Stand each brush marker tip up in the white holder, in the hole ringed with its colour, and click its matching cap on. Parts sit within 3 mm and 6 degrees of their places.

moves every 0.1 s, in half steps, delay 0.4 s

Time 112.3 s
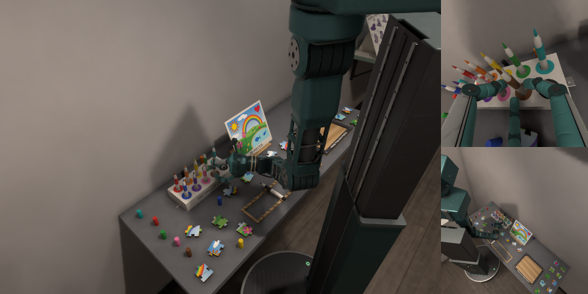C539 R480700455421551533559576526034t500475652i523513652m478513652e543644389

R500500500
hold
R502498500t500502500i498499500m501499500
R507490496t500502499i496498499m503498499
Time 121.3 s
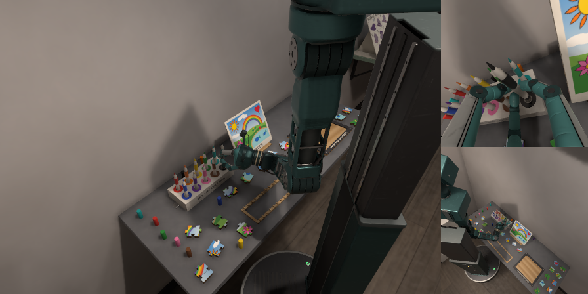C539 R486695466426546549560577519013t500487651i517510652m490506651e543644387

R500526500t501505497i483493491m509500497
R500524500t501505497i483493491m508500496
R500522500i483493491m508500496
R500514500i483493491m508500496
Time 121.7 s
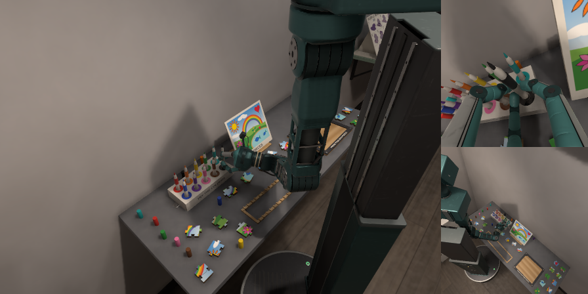C539 R486699466426547549561577518013t500487651i517510652m490506651e543644390

Rt501505498i482493491m508500497
Rt501505498i482493491m507501497
Rt501505498i482493491m507501497
Rt501504498i487494494m505501498
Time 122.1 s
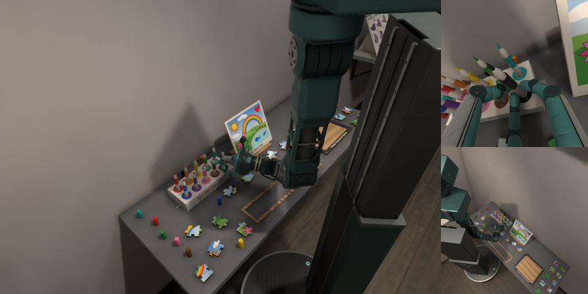C539 R486703466426547549561577518013t500487651i517510652m490506651e543644394

R500508500t500501499i495498498m502500499
Rt500499500i501500500m499500500
R500504500t500498500m498501500
R500500502t500498500i501500499m496502500
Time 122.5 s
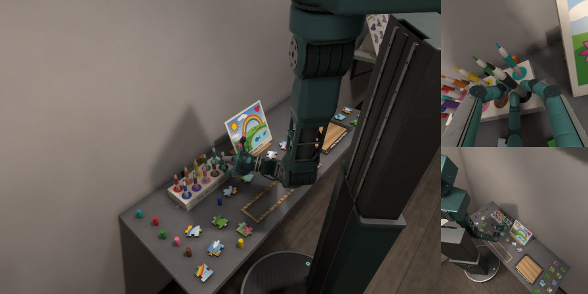C539 R486703466426547548561577518013t500487651i517510652m490506651e543644394

R500494502t500497500i501500499
R502492500t500494500i504502499m490506501
R503490497t500492501i506503500m486508502
R507490494t500493501i504502500
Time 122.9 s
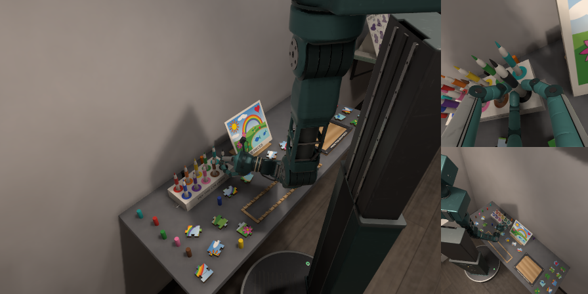C539 R486703466426547548561577518015t500485651i520511653m491505651e543644394

R512488491t500495501i500500501m490506502
R519486487m496502501
R525484483m500500501
R526484481m502499500
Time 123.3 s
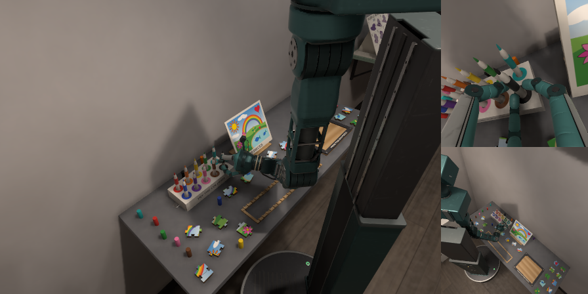C539 R487702466427547548561577518030t500478651i523513652m482510651e543644391

R517490487
hold
hold
hold
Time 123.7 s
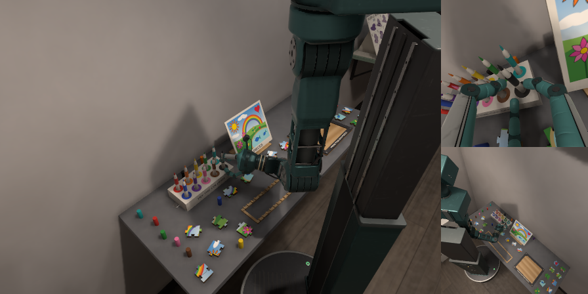C539 R491699463427547548561577518036t500475652i523513653m476514653e543644386

hold
hold
R500510500e500510498
R500524500e500526498
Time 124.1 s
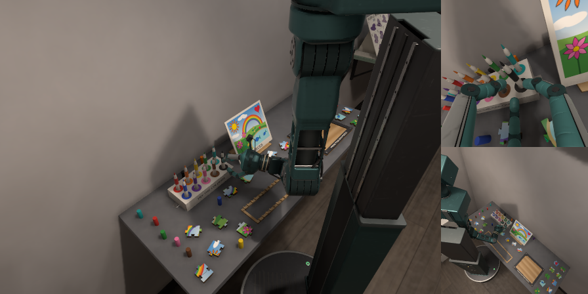C539 R492698462426547548561577518035t500475652i522513653m477513653e542643385

R500536500e500538498
R500534500e500536498
R500524500e500524498
hold
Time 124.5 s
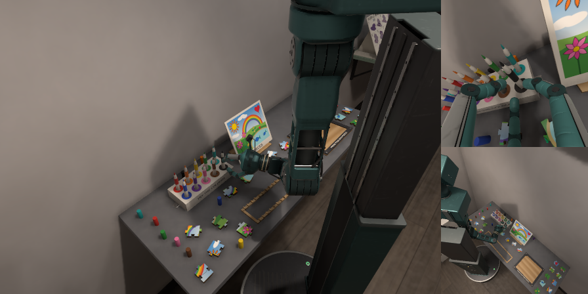C539 R492699462427547549561577518035t500475652i522513653m477513653e543646385

hold
hold
R500500500
hold
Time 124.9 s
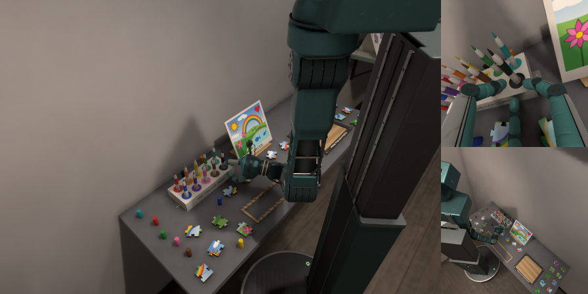C539 R492705462427547549561577518035t500475652i522513653m477513653e542651385

R500494500503498497500t500504500i495497500m505497500
R500486500508496492500
R500476500515492484500t500504501i495497500
R498468500519488479500t500501500i497498499m502499499
R498456500528482472500t500505498i493496497m506496497
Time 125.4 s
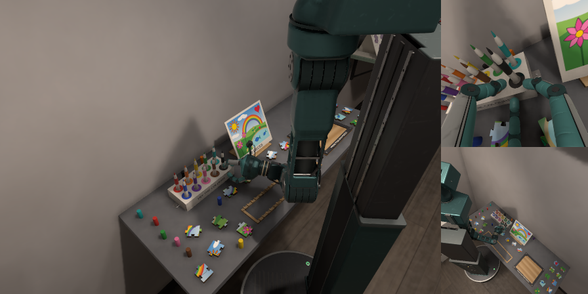C539 R492705462427547549561577518035t500475652i522513653m477513653e542651384

R497444503539476467500t500502499i497499499m502499499
R493438504547470464500t500505498i494497497m506497498
R492436508550466461500t500506498i492495496m508495497
R490438511552464462500t500508497i490494495m510494495
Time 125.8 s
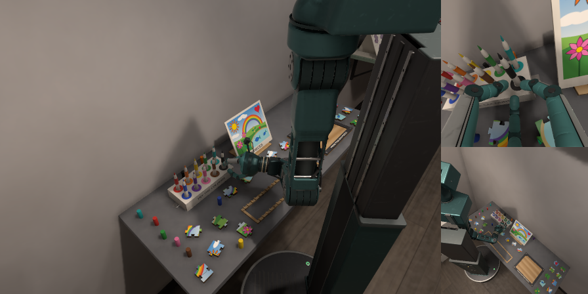C539 R492700462429551549569566531024t500479653i517510653m482510652e542651380

R487442514553462464500t500497502i505503503m496502502
R485448514554460468500
R483454515554458468500
R480460517552456470500
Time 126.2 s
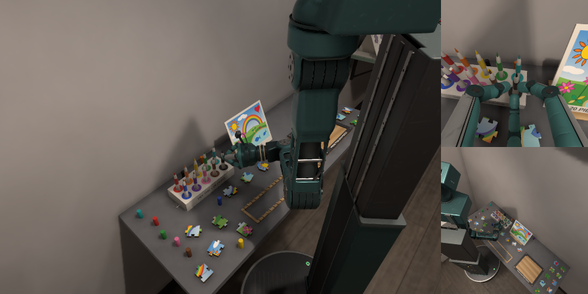C539 R491687463432552552572530563009t500485650i509505649m489506649e543651380

R478466518550454471500
R476472518551452473500
R474478521551450475500
R472482521549448475500
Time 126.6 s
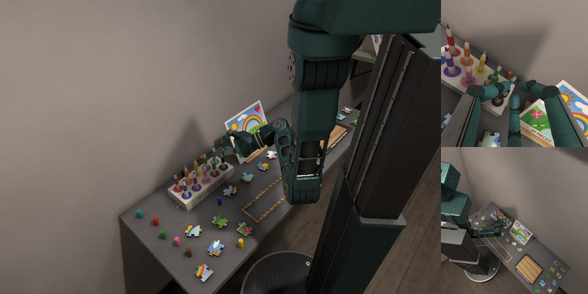C539 R488676466429548552551485584019t500481652i515509652m485509652e543651387

R470488522548448476500
R470494522548448476500
R470498522546446476500
R472502521545444474500
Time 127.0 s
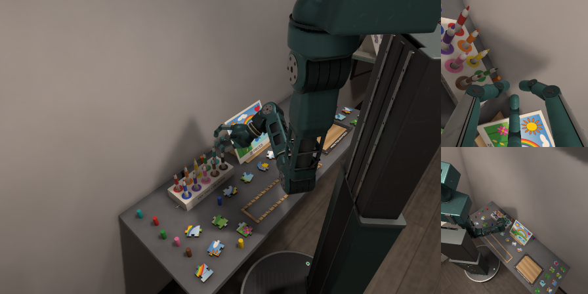C539 R483671470421545543514446583021t500481652i516509653m484509652e541651398

R472506521545444474500
R472510521543444475500
R472514519541444475500
R473520517539442474500
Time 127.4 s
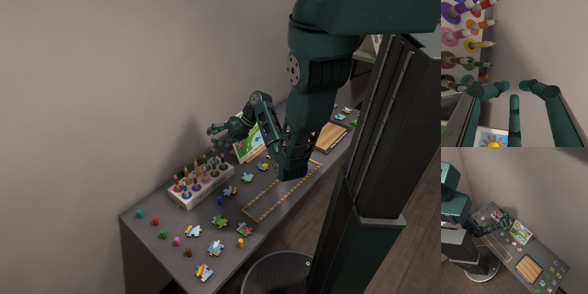C539 R476670474416547526475423558021t500481652i516509653m484509652e537649410

R475524515539442474500
R476528512538442472500
R478532512538442470500
R482534511538444470500
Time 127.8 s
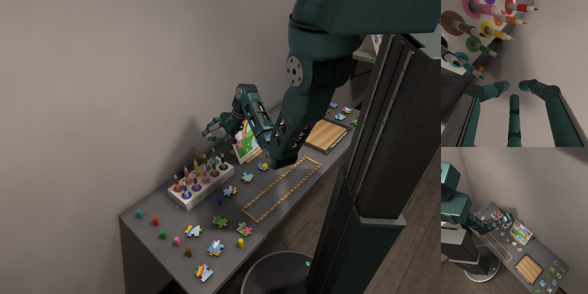C539 R471673478418557508445418516021t500481652i516509653m484509652e531646419

R484538508536446470500
R487540505532450471500
R487538507528454472500
R490536509526458473500
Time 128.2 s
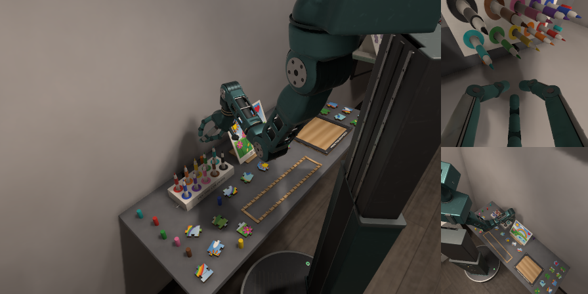C539 R466679480432573493433433468021t500481652i516509653m484509652e524643423

R490536509526462473500
R489534507525466475500
R489530507521470478500
R491528506517474479500
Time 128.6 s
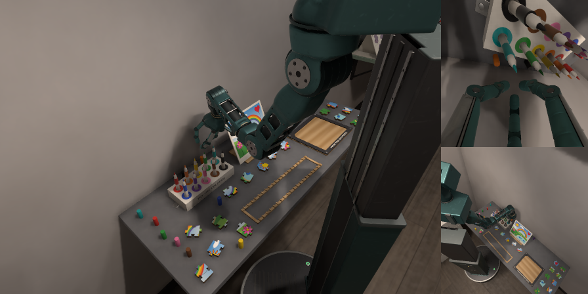C539 R464688482451587489440458432021t500481652i516509653m484509652e519641423

R491526506516476480500
R493524504516478482500
R493520504516478483500
R495520503515480484500
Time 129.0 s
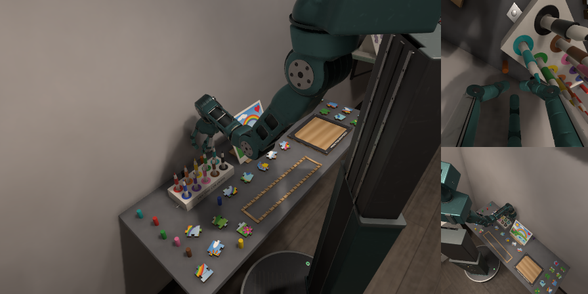C539 R462695484470595494453480414021t500481652i516509653m484509652e515640422

R495518503515482484500
R497518503511486487500
R496518501508490490500
R498514500505494495500
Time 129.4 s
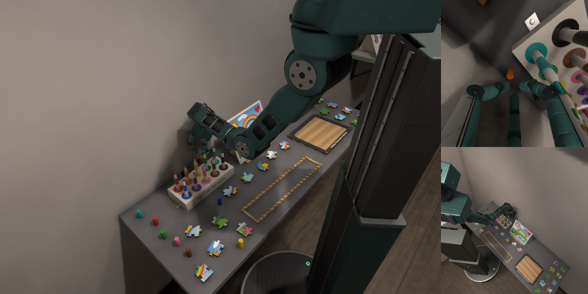C539 R461700485483599501467495406021t500481652i516509653m484509652e512639421

R500508500
hold
hold
hold
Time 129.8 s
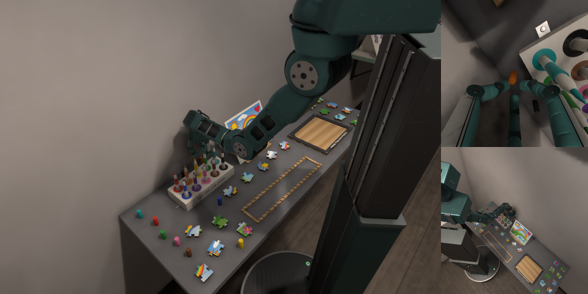C539 R461704486492599506476504403021t500481652i516509653m484509652e510639421

hold
R500506506
R500512510
R500520510
R500526506
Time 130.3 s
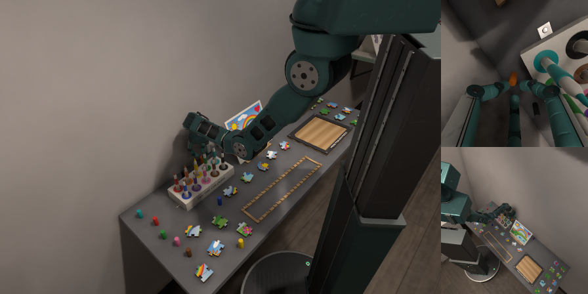C539 R461704486492599507476505403021t500481652i516509653m484509652e510639420

R499528502
R498524500
hold
R500510500497500497500i503502501
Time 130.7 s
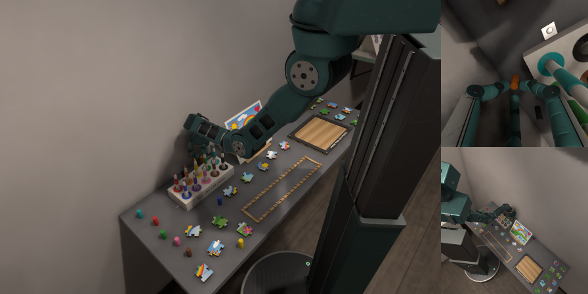C539 R461708487492599507476505403021t500481652i516509653m484509652e509638422

Ri505503501
Rt500503500i500500501m502499500
Rt500505500i498499501m503498500
Rt500505500m504498500
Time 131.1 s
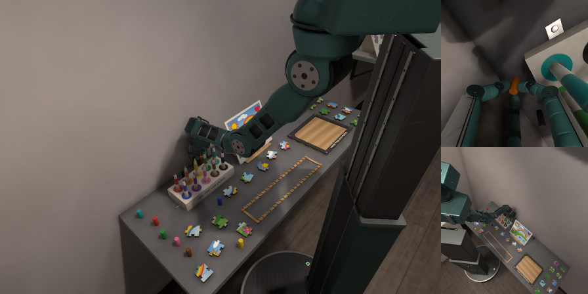C539 R461710487491599508476506403018t500481652i513507651m484509652e508637422

Ri497498501m504498500
Rt500504498i496498498m504498498
Rt500510495i489493493m512493493
Rt500515492i482489487m518489488
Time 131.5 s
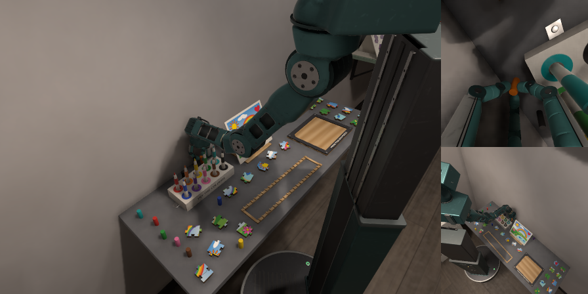C539 R461711487491599508476506403014t500484653i512507652m486508652e508637422

Rt500516491i482489487m519489487
Ri483490488m518489488
hold
Rt500515492i484491489
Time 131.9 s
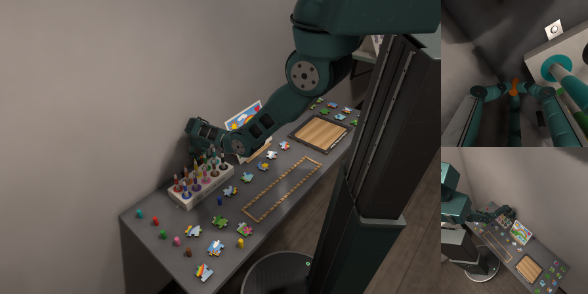C539 R461711487491599508476506403011t500485652i510506651m487508652e508637422

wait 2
R500490498
R499476496
R498462492
R499452488
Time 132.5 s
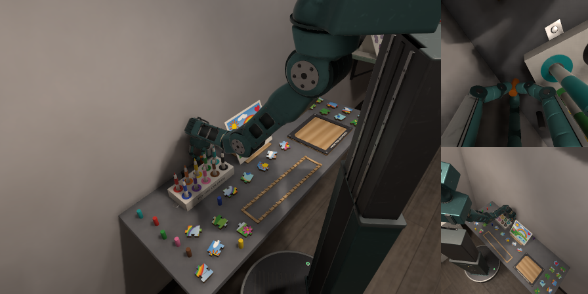C539 R461711487491599508476506403010t500486652i509505651m487507651e508637422

R499436480
R495424472
R491412463
R489406455500500500500
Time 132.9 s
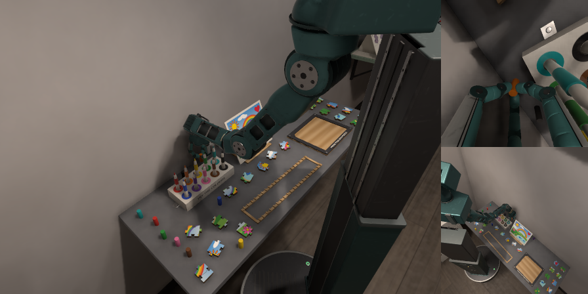C539 R461704486492599507476505403010t500486652i509505651m487507651e510639420

R486406446502500500500
R483410440
R479416433502500500500
R477426423
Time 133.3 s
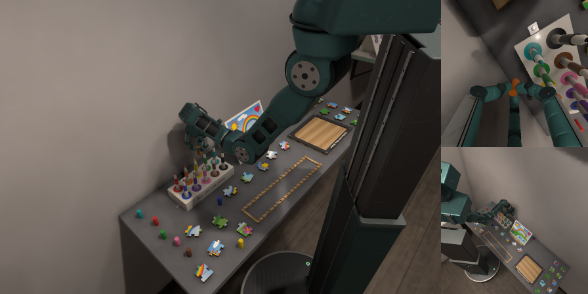C539 R459686479492599508476506403010t500486652i509505651m487507651e511641416

R474450412502500501500
R471478408
R477516423502502501500
R483542449
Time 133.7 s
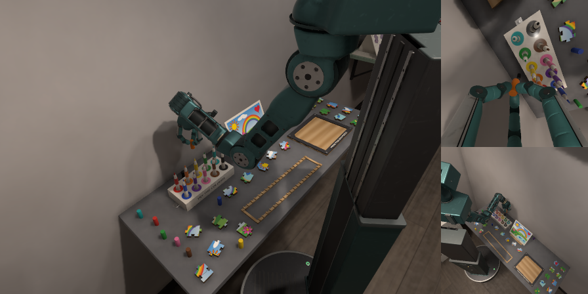C539 R455669465491599510476508403010t500486652i509505651m487507651e508641411

R491546473502500500500
R496534491
R500520498
hold
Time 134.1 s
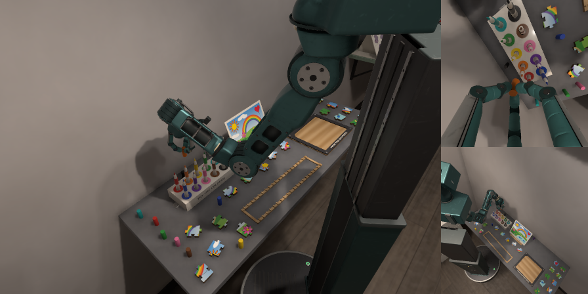C539 R451670449490599512475509404010t500486652i509505651m487507651e508643404

hold
hold
hold
R500508502499500502500t500521487i477487483m525485482
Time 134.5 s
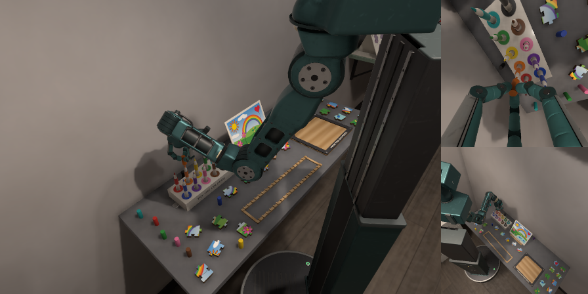C539 R450675448491599513476510404010t500486652i509505651m487507651e509643403

R500516502t500523486i476486481m526484480
R500522500m527484480
R500522498m527483480
R500524498
R500524500
R500524500
